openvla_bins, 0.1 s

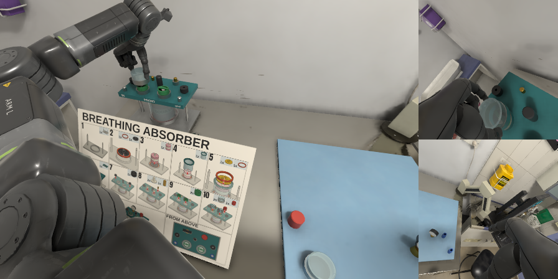R 537 82 4, 0 70 71, 66 -53 53, 96, tips 15 -12 123, 21 106 124, 4 106 125, -13 107 122, -28 104 102. L -243 -231 685, 0 70 71, 82 41 -41, 35, tips 16 -13 124, 14 -80 125, 6 -45 63, -10 -43 56, -22 -41 51. Base. Head 41 45. Camera 545, 0 -70 -71

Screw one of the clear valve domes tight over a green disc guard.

128 128 128 128 128 128 255 128 128 128 128 128 128 128 128 128 128 128 128 128 128 128 127 130 129 128 128 128 52 128 128 128 128 128 128 128 128 128 128 128 128 128 128 128 128 128 128 128 128
